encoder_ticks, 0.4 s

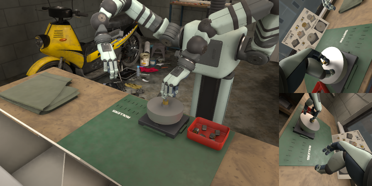R joints 143 44 44 91 39 -39 -84, 535 -226 159, 0 -1 -100, 57 82 -1, 45, tips 12 10 104, 20 68 105, 5 68 105, -8 34 55. L joints 143 12 54 114 42 -1 -5, 477 3 106, 0 -2 -100, -95 31 0, 18, tips 13 -18 105, 15 -60 106, 5 -36 63, -8 -34 56. Torso joints 631. Base. Camera 1122 313 519, -72 -49 -49, -57 82 1
3670,2551,2544,3085,2497,1603,1095,45,12,10,104,20,68,105,5,68,105,-8,34,55,3676,2180,2663,3349,2529,2032,1986,18,13,-18,105,15,-60,106,5,-36,63,-8,-34,56,631,0,0,2048

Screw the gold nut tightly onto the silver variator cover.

3668,2551,2543,3082,2496,1601,1093,45,12,10,104,20,68,105,5,68,105,-8,34,55,3669,2204,2636,3333,2519,2027,1946,16,13,-18,105,12,-58,105,5,-36,62,-9,-34,56,631,0,0,2048
